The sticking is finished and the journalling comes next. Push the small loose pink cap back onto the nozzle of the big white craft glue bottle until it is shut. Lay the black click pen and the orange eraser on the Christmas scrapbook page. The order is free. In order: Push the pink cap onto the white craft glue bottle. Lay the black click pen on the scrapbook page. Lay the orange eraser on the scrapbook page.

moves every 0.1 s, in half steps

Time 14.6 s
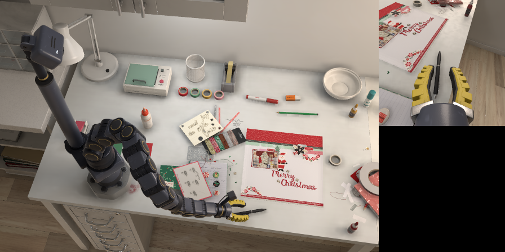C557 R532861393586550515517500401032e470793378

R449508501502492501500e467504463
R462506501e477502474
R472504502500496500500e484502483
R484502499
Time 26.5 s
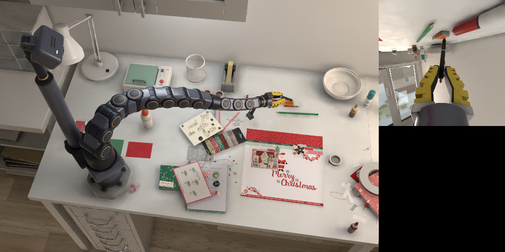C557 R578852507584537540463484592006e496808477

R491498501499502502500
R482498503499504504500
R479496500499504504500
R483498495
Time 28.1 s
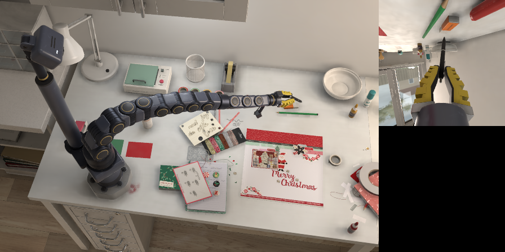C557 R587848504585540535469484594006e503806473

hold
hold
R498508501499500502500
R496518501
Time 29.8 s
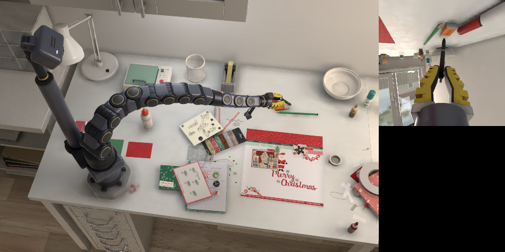C557 R577850503581547534469484594006e497799475

R490498499498500501500
R478498497
R471498498499500504500
R470500495
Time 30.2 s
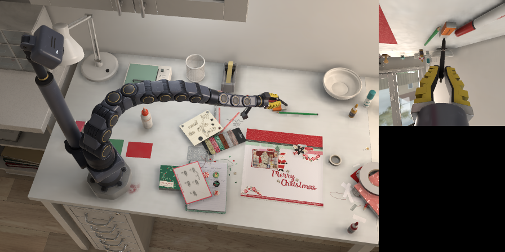C557 R573849502581548534470485594006e494797476

R470500497499500504500
R472498496499500504500
R474496496497500503500
R472498496
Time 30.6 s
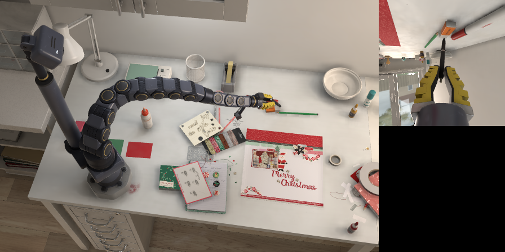C557 R566849501579551534470485594006e490794475

R472498496499500504500
R473498494499500504500
R475498494499500504500
R478500496
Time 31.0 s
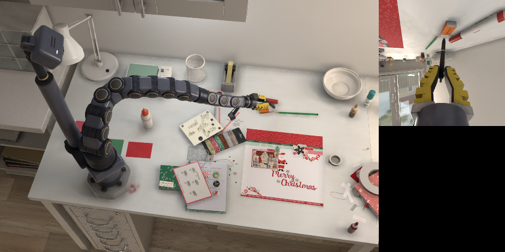C557 R560848500578553533470485594006e485791474

R486500498499500502500
hold
R498500499
hold
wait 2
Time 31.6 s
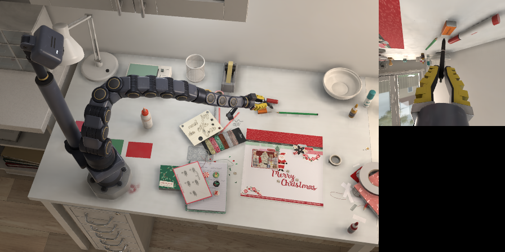C557 R559848500578553533470485594006e484790474

R500490500505504504500
R501480498511508505500e506478487
R502474492519512506500e508472480
R504474487525516508500e510472474
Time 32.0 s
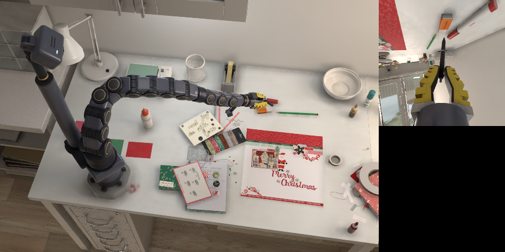C557 R559844499578553533478474594006e484787471

R504482480528518511500e509478471
R500488479530520511500e509484471
R499496475530520511500
R501500471530520511500
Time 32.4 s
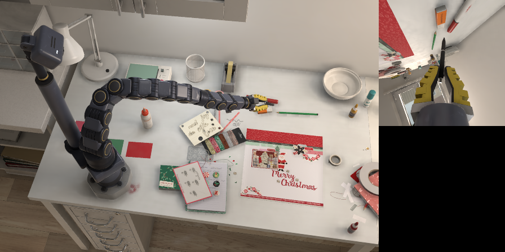C557 R559842494578553533495453588006e486783465

R502502467530520511500
R499504468531520514500e517488459
R499504470531520514500e524486457
R499502468530518511500e520488460
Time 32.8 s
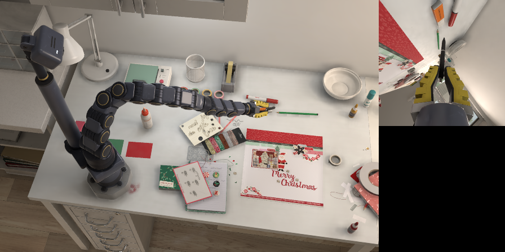C557 R559843487578553533513434574006e490781457

R497506468530518511500e515494463
R500506466530520511500e512496468
R499506468530520511500
R500506466532520512500
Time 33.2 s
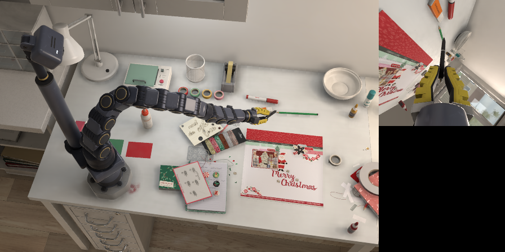C557 R559844480579552533529421555006e492780450

R500506466532520512500
R499506468530518511500
R499508468530518511500
R499508468530520511500
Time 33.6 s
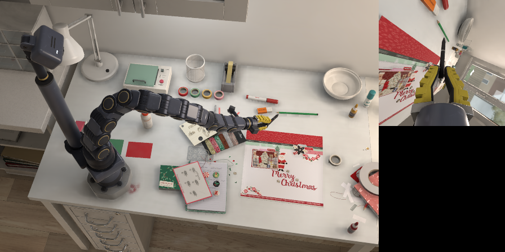C557 R559846473579552533543415530006e494780443

R499508468530520511500
R500508466532520512500
R499508468532520512500
R499510468530520511500
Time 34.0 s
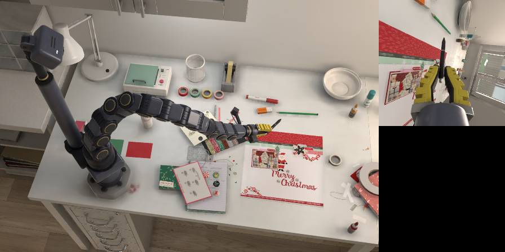C557 R559847466579551533553415502006e494781437

R499512468530518511500
R499514468530518511500
R498514466531520514500
R498516464532520512500
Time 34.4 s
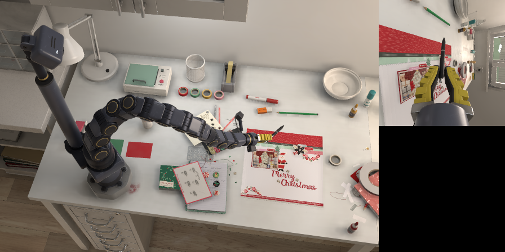C557 R559850459579551533559423475006e495783432

R500516465532518512500
R500516465530518511500
R498516464530520511500
R498518466532520512500
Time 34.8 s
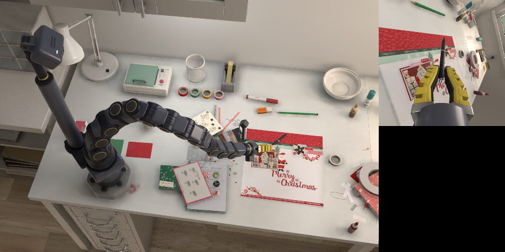C557 R559854451580550533560437450006e496786426

R500518466532520512500
R500518466532518512500
R500518466530518511500
R499518468530520511500
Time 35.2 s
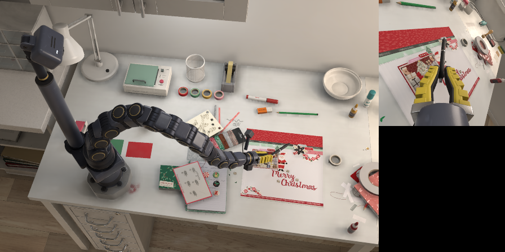C557 R559858444580550533556457430006e497789421

R498518472532520512500
R498518472532518512500
R500516473532518512500
R500516473530518511500
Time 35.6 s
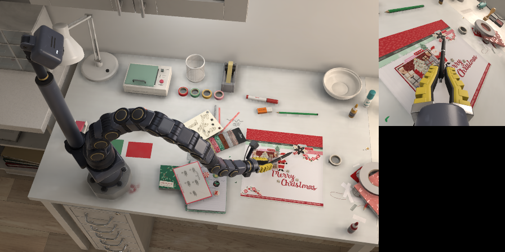C557 R559861438580549534548480414006e498792417

R500518473528518511500
R499516477524516509500
R501510484519512508500
R501504490513508504500
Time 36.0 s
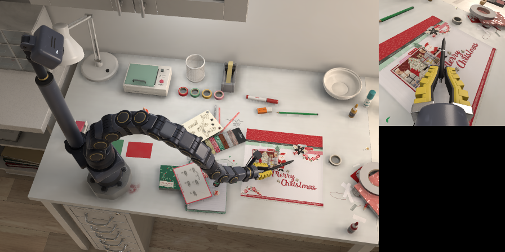C557 R559864433580549533539498408006e499795414

R500502494
hold
hold
hold
R500510500
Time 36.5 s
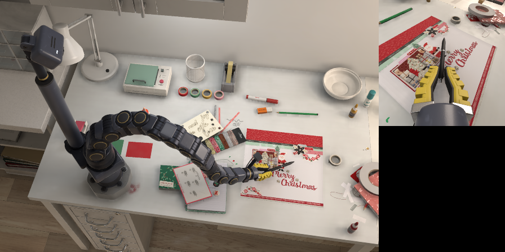C557 R559865433581549533538500408006e499796413

R500520500
R500522500
R500518500500500500522
R500510500
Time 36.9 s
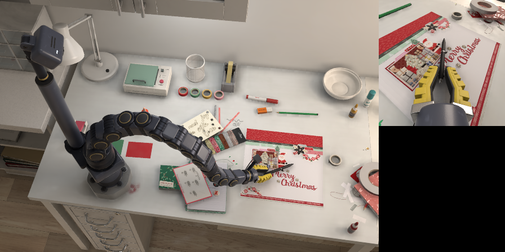C557 R559869433581549533538500408019e499799414

hold
hold
hold
R500500500
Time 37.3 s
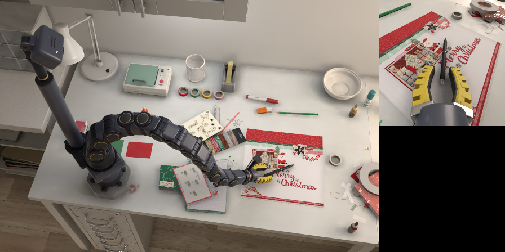C557 R559869433581549533538500408029e499800414

hold
hold
R494480498499500502500
R490460499499502504507
R489446515498504506500
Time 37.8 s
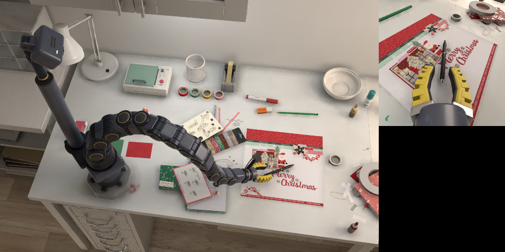C557 R558865433580550532538500407032e498795413

R490442545498502506500
R495454578498502508500e497448551
R504468597498502508500
R507480609498504508500
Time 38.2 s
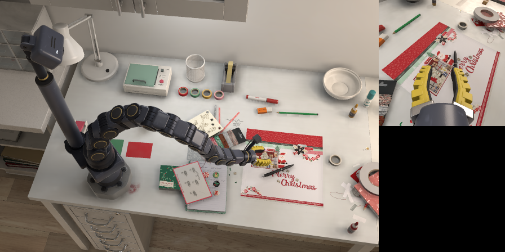C557 R557855447578555530536500407038e497784423

R507484613498504508500e494486603
R507492613497504510500e491494606
R506500611497504510500
R505506612498504508500e482512620
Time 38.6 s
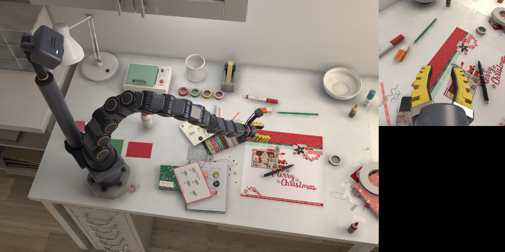C557 R558853472575560527533500406038e496783446

R507508609498504508500e472524625
R507510600496504507500e470530620
R506512590496504505500e474532605
R506510577499504504500
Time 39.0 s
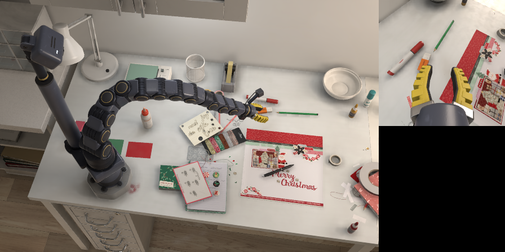C557 R559855493572565524531500405038e490788471

R502512563499502504500
R502510547499502504500
R503508532
R500502519
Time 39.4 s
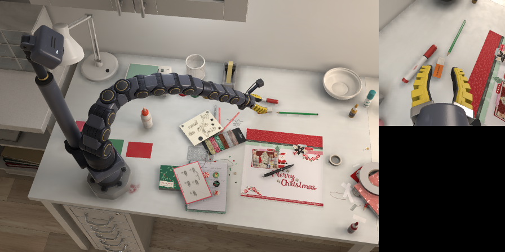C557 R560857504571567522530500404038e488793482

R498504506
R500502500
hold
hold
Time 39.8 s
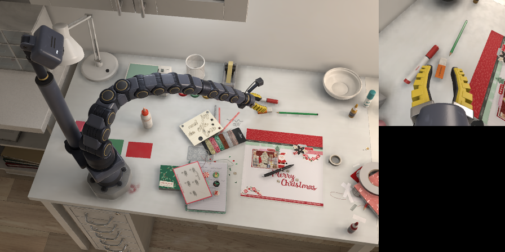C557 R559858505571567522529500404038e488793482

R504516499499504502497
R508532500499506502500
R513540500500508500500
R515542500501510498500
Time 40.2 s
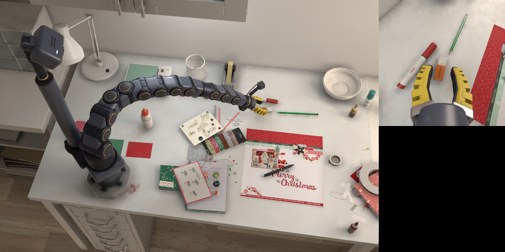C557 R562865505572568518524500403037e489799485

R512542502500510500500
R510530503501508498500
R504518501
R501504502500500500500
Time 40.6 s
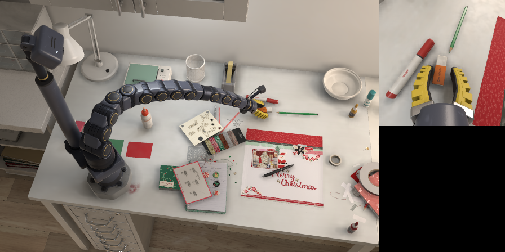C557 R563870505573567515520500402037e488808487

hold
R501500498500500500463
hold
R500500500
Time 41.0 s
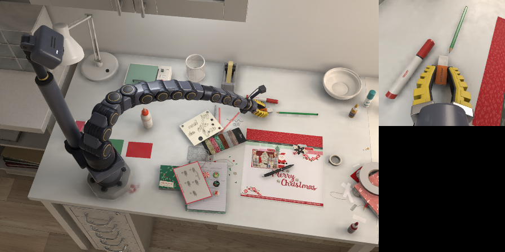C557 R563870505573567515520500402018e489808487

hold
hold
hold
hold
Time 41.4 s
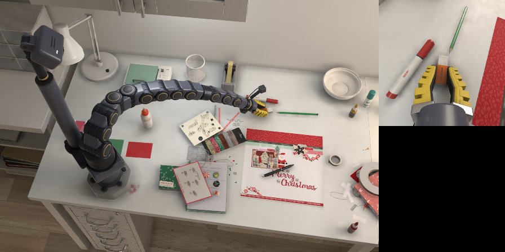C557 R563870505573567515520500402016e489808487

R500486494
R500468485e506456487
R499450468e508438473
R499448448e507434456
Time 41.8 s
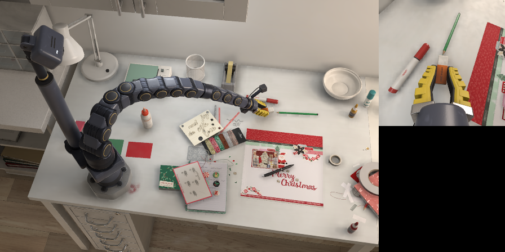C557 R563862500573567515520500402016e489800484

R500460425500500500500e508444440
R497480407
R495496400
R497508401
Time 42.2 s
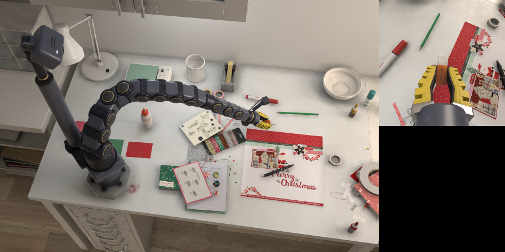C557 R562859481573567515520500402016e491791469

R498518411
R497530428
R500530452
R499526470
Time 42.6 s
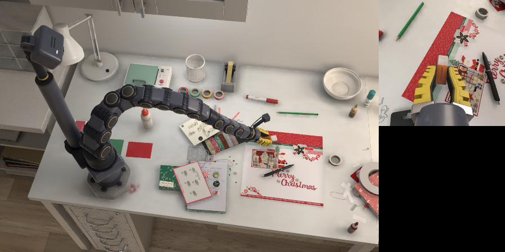C557 R562864467573567515520500402016e495793456

R500516487
R499506498
hold
hold
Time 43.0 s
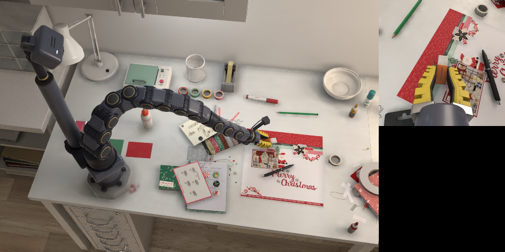C557 R562866466573567515520500402016e495794455

R499508502
R500514500
R500516500
R500512500500500500527
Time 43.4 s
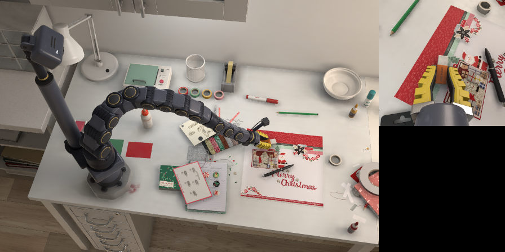C557 R562868467572567515520500402016e496796456

R501508498
hold
R500500500
hold
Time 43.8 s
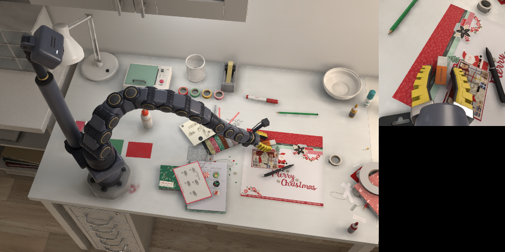C557 R562869466573567515520500402037e496797456

hold
R496480499
R492458498
R494438498
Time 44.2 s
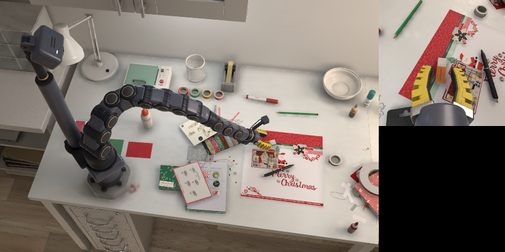C557 R561863466572567515520500402037e494793455

R496432499
R504440501
R508460500
R508478500
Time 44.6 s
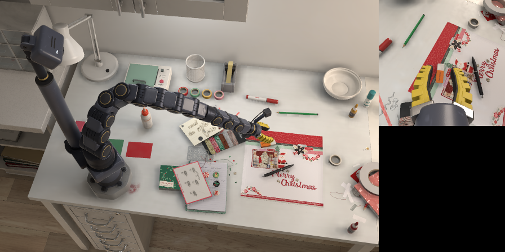C557 R562852466573567516521500402037e491784452

hold
hold
R500500500
hold
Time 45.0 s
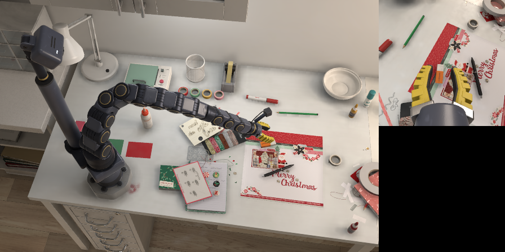C557 R562851466572567515521500402037e491784452

hold
hold
hold
hold
